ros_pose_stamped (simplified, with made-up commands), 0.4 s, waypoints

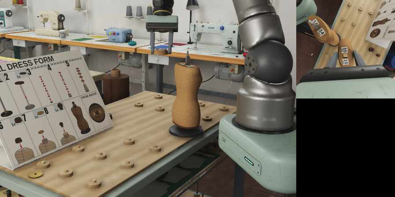R 189 -454 271, 15 36 -92, 93 -37 1, 49. Base. Camera 580 881 492, -24 -93 -27, -97 25 -1
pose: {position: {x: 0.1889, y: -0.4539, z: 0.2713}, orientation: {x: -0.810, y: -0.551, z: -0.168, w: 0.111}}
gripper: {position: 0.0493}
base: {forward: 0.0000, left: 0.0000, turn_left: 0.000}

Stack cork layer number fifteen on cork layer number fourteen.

pose: {position: {x: 0.1586, y: -0.3445, z: 0.3305}, orientation: {x: -0.705, y: -0.681, z: -0.143, w: 0.138}}
gripper: {position: 0.0414}
